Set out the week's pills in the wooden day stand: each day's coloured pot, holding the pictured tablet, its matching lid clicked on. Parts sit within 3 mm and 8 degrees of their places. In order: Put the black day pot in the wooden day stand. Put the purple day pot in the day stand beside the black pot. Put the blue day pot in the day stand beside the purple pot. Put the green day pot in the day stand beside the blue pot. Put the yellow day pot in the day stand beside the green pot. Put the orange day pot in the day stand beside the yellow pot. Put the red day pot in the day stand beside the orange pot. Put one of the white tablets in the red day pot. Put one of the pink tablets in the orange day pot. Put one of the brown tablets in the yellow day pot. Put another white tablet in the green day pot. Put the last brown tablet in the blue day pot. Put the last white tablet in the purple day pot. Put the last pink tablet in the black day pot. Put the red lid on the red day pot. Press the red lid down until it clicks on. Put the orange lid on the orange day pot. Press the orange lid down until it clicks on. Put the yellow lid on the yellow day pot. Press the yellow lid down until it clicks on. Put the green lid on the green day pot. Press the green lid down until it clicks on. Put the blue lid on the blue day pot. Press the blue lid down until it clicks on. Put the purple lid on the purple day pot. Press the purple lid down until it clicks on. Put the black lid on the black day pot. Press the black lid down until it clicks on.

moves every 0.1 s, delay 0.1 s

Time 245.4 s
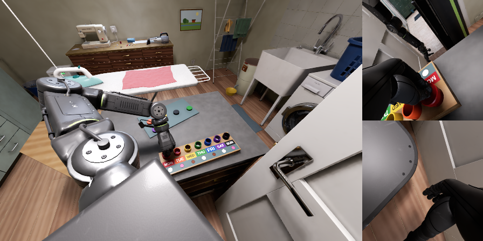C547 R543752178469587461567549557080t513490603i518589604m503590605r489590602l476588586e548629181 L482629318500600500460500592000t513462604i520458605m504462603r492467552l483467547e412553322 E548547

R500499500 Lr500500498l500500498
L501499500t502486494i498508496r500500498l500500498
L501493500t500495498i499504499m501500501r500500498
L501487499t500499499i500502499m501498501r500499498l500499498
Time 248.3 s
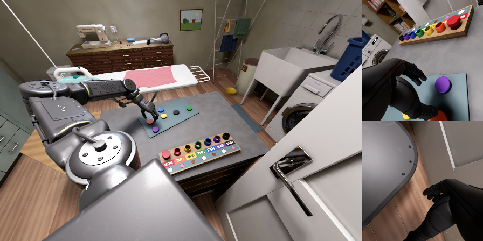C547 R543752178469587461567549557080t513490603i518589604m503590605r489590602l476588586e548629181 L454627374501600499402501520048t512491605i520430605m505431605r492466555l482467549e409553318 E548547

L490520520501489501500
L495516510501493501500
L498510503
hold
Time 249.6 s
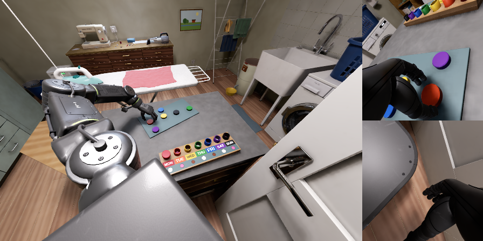C547 R543752178469587461567549557080t513490603i518589604m503590605r489590602l476588586e548629181 L452638378500600500401500512048t512491605i520430605m505431605r492466555l482467550e414555323 E548547

L500506499
L500503499t501498500i500502500m501503500
L500501499t501493500i500508500m501508500
L500501499t500499500i500501500m500501500
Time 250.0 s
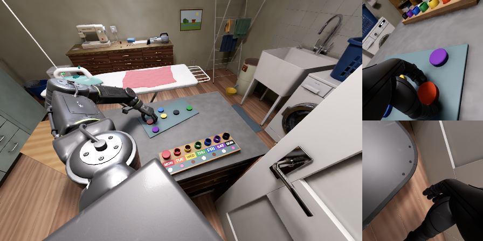C547 R543752178469587461567549557080t513490603i518589604m503590605r489590602l476588586e548629181 L452640378500600500401500512040t513488605i520435606m506435605r492466555l482467550e414556324 E548547

Lt500492499i500504499m500503499
Lt500497500i500504500m500504500
Lt500496500
Li500501500m500500501
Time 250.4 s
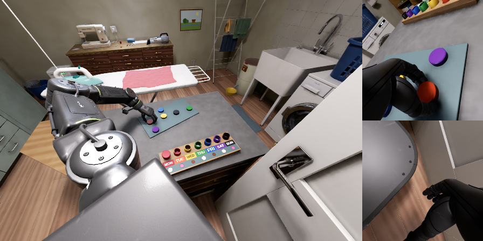C547 R543752178469587461567549557080t513490603i518589604m503590605r489590602l476588586e548629181 L452640378500600500401500512037t513487605i520437606m506437605r492466555l482467550e415556324 E548547

Lt501489498i499502499m500501499r500500499l501500499
Lt501482496i499505499m500505498r500500497l501500498
L501497499t501481496i499508499m499508498
L501492499500501500500i499511498m499510497l500500498
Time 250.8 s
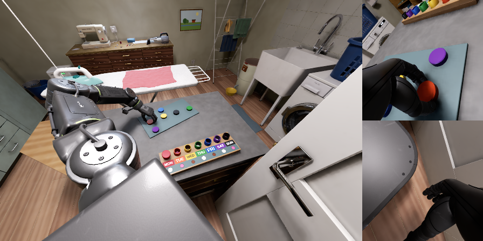C547 R543752178469587461567549557080t513490603i518589604m503590605r489590602l476588586e548629181 L452640378500600500401500512035t512483604i520436605m505436605r492466552l483467548e415556324 E548547

L503483496500503500500r500500498l500500498
L506472492500505500500r500500498
L514466482500509500500t502482496r500500498l500499498
L523463471500513500500
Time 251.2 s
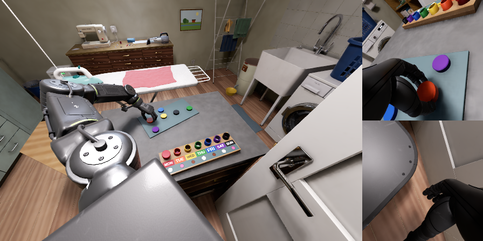C547 R543752178469587461567549557080t513490603i518589604m503590605r489590602l476588586e548629181 L455631374500600500402500519034t513484604i520436605m504437605r492466550l482466545e411554320 E548547

L532469459500517500500m501508498r499500498l500499498
L538478452499520500500e490498488
L542488447499522499500
L544495445499523499500t501482496r500499499l500499499
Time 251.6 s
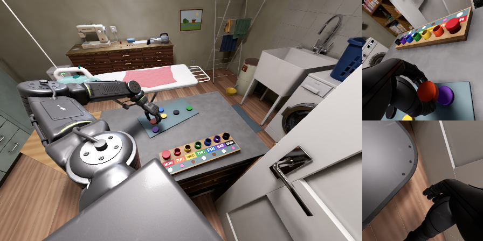C547 R543752178469587461567549557080t513490603i518589604m503590605r489590602l476588586e549629181 L468624358500600501409499542034t513484604i520436605m506437605r491466549l482466544e407552316 E548547

L544498444499524499500
L544500444499524499500
L544500444499523499500
L543500445499521499500r500499499
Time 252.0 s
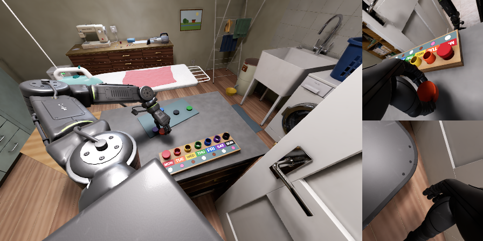C547 R543752178469587461567549557080t513490603i518589604m503590605r489590602l476588586e549629181 L481624342500600501422499563034t512484604i520436605m506437605r492465548l482465543e409552318 E548547

L540499448499518500500
L535499454499514500500
L528499464499510499500
L519500474499507499500
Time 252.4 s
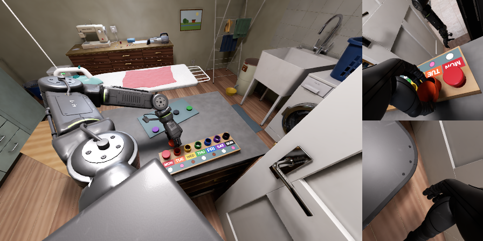C547 R543752178469587461567549557080t513490603i518589604m503590605r489590602l476588586e548629181 L493624326499600500435499576034t512484604i520436605m506437605r492465547l482465543e415553325 E548547

L512500485
L506499492
hold
hold
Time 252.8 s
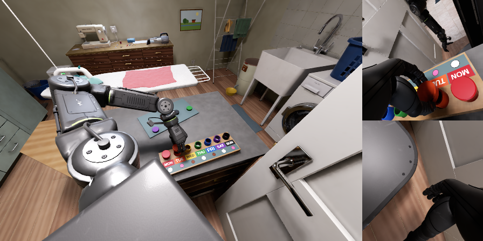C547 R543752178469587461567549557080t513490603i518589604m503590605r489590602l476588586e548629181 L496624322500600500438500578034t512484604i520436605m506437605r492465547l482465543e417554327 E548547

hold
L500506499
L500511499
L500515499
L500514499
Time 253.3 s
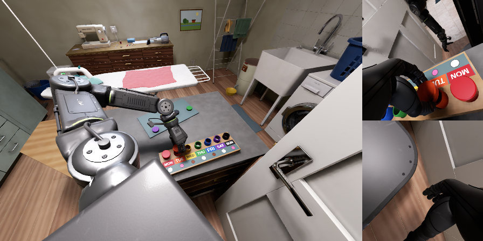C547 R543752178469587461567549557080t513490603i518589604m503590605r489590602l476588586e548629181 L496626322500600500438500578034t512484604i520436605m506437605r492465547l482465543e418554327 E548547

L500512499
L500510499
L500508499
L500506499
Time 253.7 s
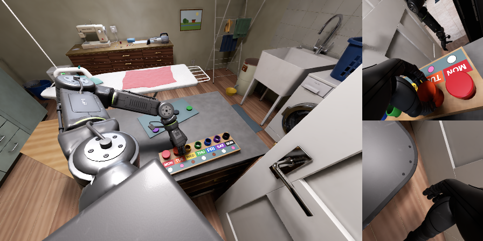C547 R543752178469587461567549557080t513490603i518589604m503590605r489590602l476588586e548629181 L496630322500600500438500578034t512484604i520436605m506437605r492465547l482465543e419555328 E548547

hold
L500501499
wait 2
Lt501491498i500505499m500504499
Lt501500500i500500501m500501500
L500499499t500501500i500499500m500499500
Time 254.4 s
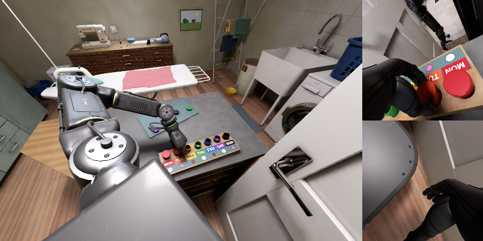C547 R543752178469587461567549557080t513490603i518589604m503590605r489590602l476588586e548629181 L496632322500600500438500578037t512485604i520436606m506436605r492465547l482465543e419555329 E548547

L500498500t500501500i500498500m500498500
L500494500t500501500i500498500m500498500
L500489499t500502500i500497500m500497500
L500487499t500503500
L500488499t500497500i500503500m500503500r500502508l501502507
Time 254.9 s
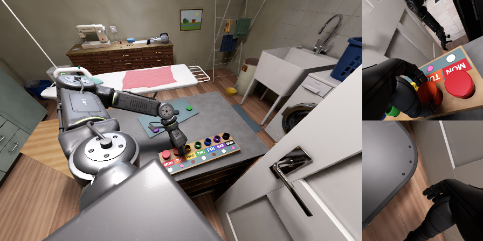C547 R543752178469587461567549557080t513490603i518589604m503590605r489590602l476588586e548629181 L496629322500600500438500578041t512487604i520433605m506433605r492465547l482465543e418555328 E548547

L500491499t500495500i500505500m500505500
L500493498i500505500
L500495498t500495500i500505500m500504500
L500496499t500496500i500505500m500504500
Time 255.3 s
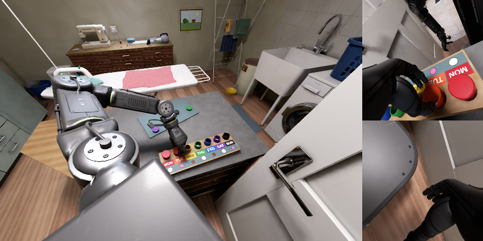C547 R543752178469587461567549557080t513490603i518589604m503590605r489590602l476588586e548629181 L496626322500600500438500578033t512483605i520437605m506437605r492467555l483467550e417554327 E548547

L500499499t500496500i500505500m500504500
L500501499t500496500i500505500m500504500
L500503499t500496500i500505500m500504500
L500504499t500495500i500506500m500504500
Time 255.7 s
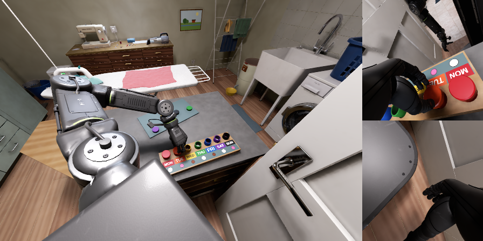C547 R543752178469587461567549557080t513490603i518589604m503590605r489590602l476588586e548629181 L496626322500600500438500578023t512478605i520444605m506442605r492467555l483467550e417554327 E548547

L500504499t500496500i500506500m500504500
L500504499t500495500i500506500m500504500
L500505499t500495500i500506500m500504500
L500506499t500495500i500506500m500504500
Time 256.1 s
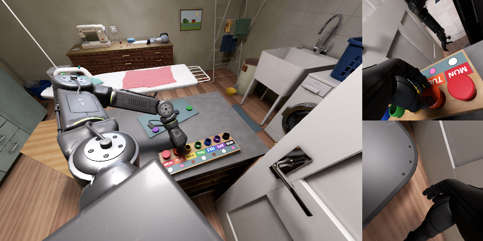C547 R543752178469587461567549557080t513490603i518589604m503590605r489590602l476588586e548629181 L496628322500600500438500578011t513473605i520451606m506447605r492467555l483467550e418554328 E548547

L500507499t500495500i499506500m500504500
L500509500t500495500i499505500m500505501
L500511500t500495500m500505500
L500512501t500495500m500505500
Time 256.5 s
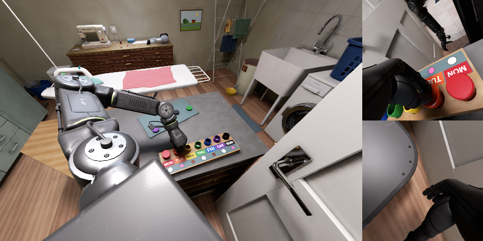C547 R543752178469587462567549557080t513490603i518589604m503590605r489590602l476588586e548629182 L496629322500600500438500578001t513468605i520457606m506452605r492467555l483467550e419555329 E548547

L500514501t500497500i500501500m500502500
L500514500t501491497i499503499m499503499l500500499
L501501501500500500500t501487495i499506498m499505498r500500498l500500498
Lt502481492i498509496m499508496
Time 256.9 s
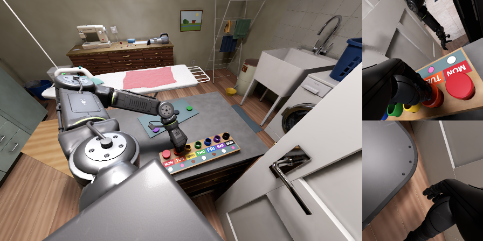C547 R543752179469587462567548557080t513490603i518589604m503590605r489590602l476588586e549629182 L496629323500600501438499578000t512466605i519459605m505456605r492467555l482467550e419555329 E548547

Lt503481492r500500497l500500498
L501500499l501500498
Lr500500498
R500499500 L500498499r500500498l500500498
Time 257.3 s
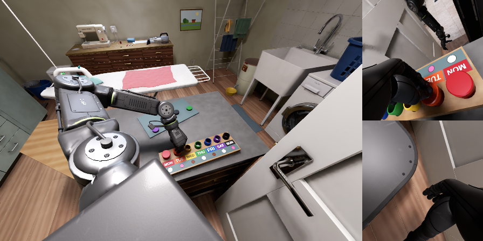C547 R543752178469587461567549557080t513490603i518589604m503590605r489590602l476588586e549629181 L496629323500600501438499578000t512461604i521460605m504458604r492467552l483467547e418554328 E548547

L500492499r500500498l500500498
L500486499r500500498
L500482499r500500498l500499498
L501483499r500499498
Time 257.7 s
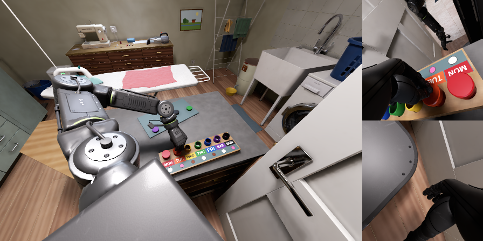C547 R543751178469587461567549557080t513490603i518589604m503590605r489590602l476588586e549628181 L496626322500600501438499578000t512461603i521460605m504458604r492467550l482467545e417554327 E548547

L500489499
Ll500499499
Lr500499499
Lt501491496i497505498m500503498r500499498l500499499
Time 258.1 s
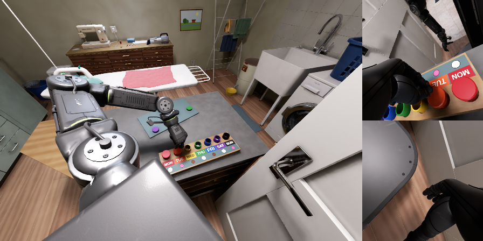C547 R543752178469587461567549557080t513490603i518589604m503590605r489590602l476588586e549628181 L496622322500600501438500578000t512462604i520459605m504458604r492465547l482465543e416553326 E548547

Lt501499500i498501500m501499500l500499499
Lt501499499i499501500m500499500r499499500l500500501
L501503499r499499502l500501502
L501508498499500500500r500500503
L500513498l501501502
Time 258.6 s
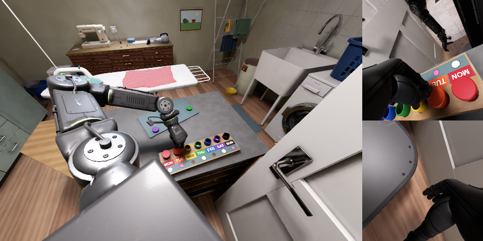C547 R543752178469587461567549557080t513490603i518589604m503590605r489590602l476588586e549628181 L496624322500600500438500578000t512463604i520458606m504456605r491465548l482465544e417554327 E548547

L500515499r500501502
L500513499
L500511499m501501500
L500508499
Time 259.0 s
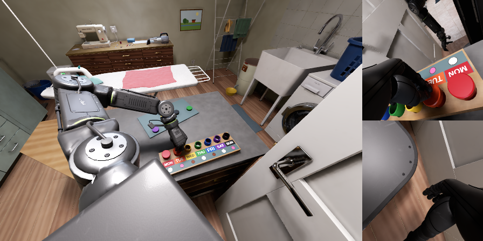C547 R543752178469587461567549557080t513490603i518589604m503590605r489590602l476588586e549628181 L496628322500600500438500578000t512463604i520458605m505457605r492466550l482466546e418554328 E548547

L500506499
L500505500t501492498i498504499m500503499r500500501l500500501
L500506500t502486495i498507497m499505497r500499500l501500500
L500508500t502483493i497508496m499507496r500499498l500500499
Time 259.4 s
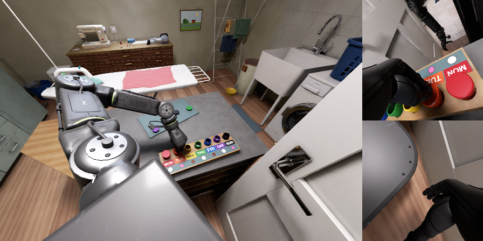C547 R543752178469587462567549557080t513490603i518589604m503590605r489590602l476588586e549629181 L496629323500600500438500578000t512463604i520459605m505458604r492465551l482466546e419555329 E548547

L500509500
L500509501l500500498
L500510502r500499498
L500511503
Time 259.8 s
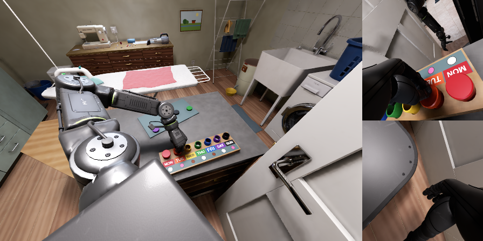C547 R543752179469587462567548557080t513490603i518589604m503590605r489590602l476588586e549629182 L496629323500600500438500578000t511462603i519459605m505458604r492464548l482466544e419555329 E548547

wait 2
L500512503
L500513503
hold
L500512502
L500508502
L500504502
L500502504
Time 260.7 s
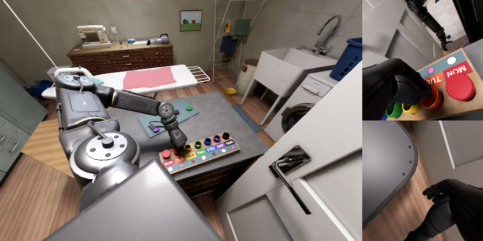C547 R543752179469587462567549557080t513490603i518589604m503590605r489590602l476588586e549629182 L496629322500600500438500578000t511461603i519459605m505458604r492464548l482466544e419555329 E548547

L500501505l500499499
L500496505
L500491504
L500487502m500506497
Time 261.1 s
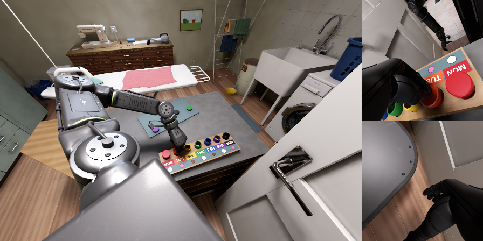C547 R543751178469587461567549557080t513490603i518589604m503590605r489590602l476588586e549628181 L496628323500600499438500578000t512461603i519459605m505458604r492464547l482465543e418554328 E548547

L500487499
L497491497500501500500
L492495495500503500500
L484498492500506500500
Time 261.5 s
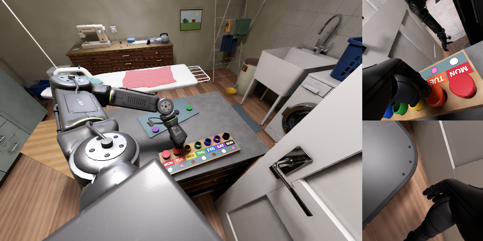C547 R543752178469587461567549557080t513490603i518589604m503590605r489590602l476588586e549628181 L495625323500600500438500579000t512461603i519459605m505457604r492464547l482465543e417553326 E548547

L477500489500508500500t502489495i499507497m499505497r500499499l500499499
L473503486500510500500t502499499i501502500m499500500r500499498
L473506486500511500500t502500499i501501500m500499500r500501500l500500501
L479508490500509501500m500499500r500501502l501501502
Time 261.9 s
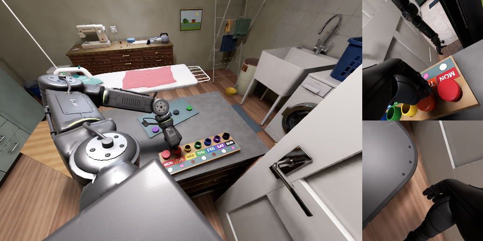C547 R543752178469587461567549557080t513490603i518589604m503590605r489590602l476588586e549628181 L486625319501600500448500585000t513462603i521458606m504457605r492463546l481464542e412551322 E548547

L487509494500506501500r500502503l501501503
L494509497r500501503l501501502
L498509498m500501500l500501502
L500507499t501498499
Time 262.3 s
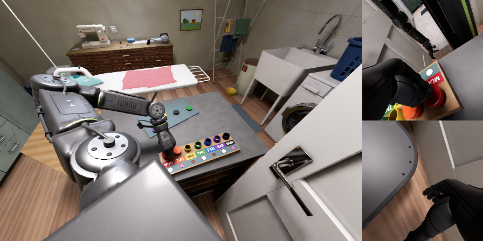C547 R543752178469587461567549557080t513490603i518589604m503590605r489590602l476588586e549628181 L483628318500600500452500588000t512463603i520459605m504456604r492465550l482466545e412551321 E548547

L500506500r500500501
L500506500t501495498i499501499m500502499
L500507500t502488496i498504498m500504498
L500508501t503483494i498506497m500506497r500499498l500499499
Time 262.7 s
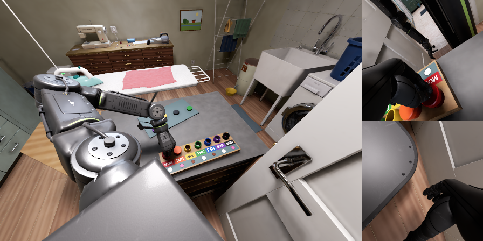C547 R543752178469587462567549557080t513490603i518589604m503590605r489590602l476588586e549629181 L483629318500600500452500588000t512464603i520460605m504458604r492465551l482466546e412551322 E548547

L500509501l501499498
L501510500i498506497
L501511499r499499498l500499498
hold
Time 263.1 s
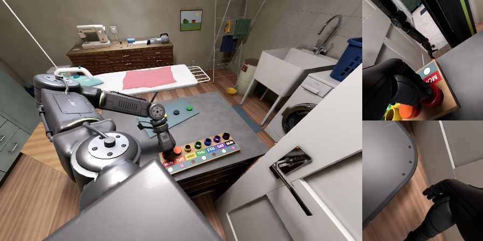C547 R543752178469587462567549557080t513490603i518589604m503590605r489590602l476588586e549629181 L483629318500600500452500588000t512461603i520462604m505458604r492464549l482465544e412551322 E548547

L501512499
Lr500500499
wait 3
L501512500
L500508500
L499503500
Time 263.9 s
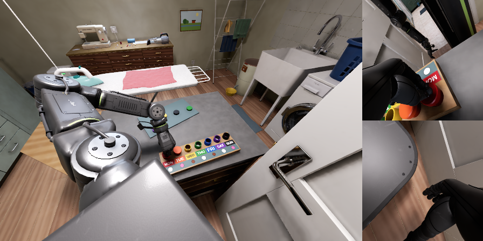C547 R543752178469587462567549557080t513490603i518589604m503590605r489590602l476588586e549629182 L483629318500600500452499588000t512461603i520462604m505458604r491464547l482465543e412551322 E548547

L497501500
L495500501t503486494m500506497
L495496501e494500495
L496491500
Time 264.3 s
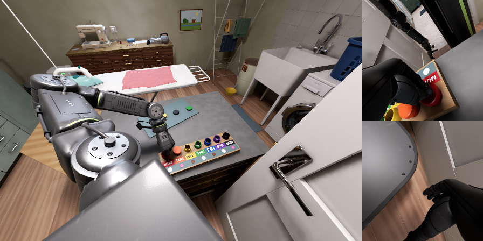C547 R543752178469587461567549557080t513490603i518589604m503590605r489590602l476588586e549628181 L481629318500600500453500588000t512461603i519462604m505458604r491464547l482465543e411550320 E548547

L498487500
L500487500i499503499
L500491504500499500500t502496498i501495501m500498499r500500501l500500501
L500495510500497500500t501515501i501483502m500484501r500501503l501502503
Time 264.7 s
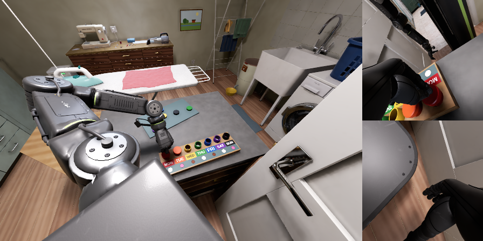C547 R543752178469587461567549557080t513490603i518589604m503590605r489590602l476588586e549629181 L480625319500600500452500588000t512460603i520460605m505457604r491464547l481465543e409550318 E548547

L498498522500494500500t500528502i500473501m501475501r500503506l501502504
L497500533500490500500t500528502i500476500m500479501r500502507l501502506
L495500544500485500500t500519500i499483499m500487500
L494500551500481500500
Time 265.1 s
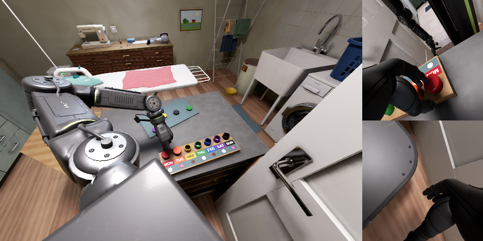C547 R543752178469587461567549557080t513490603i518589604m503590605r489590602l476588586e549629181 L479624329500600499443501582042t512487605i520433606m505433605r491466554l482467549e410550319 E548547

L494500554501478500500r500500501
L494500553501477500500
L494500551501477500500
L494500550501476501500
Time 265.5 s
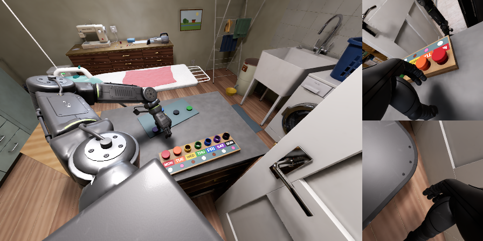C547 R543752178469587461567549557080t513490603i518589604m503590605r489590602l476588586e549629181 L477625350500600499421501561048t513491604i520430606m505431605r491466555l482467550e411551321 E548547

L494500550501476501500
L494500550501476501500
L494500550501476500500
L494500551501476500500
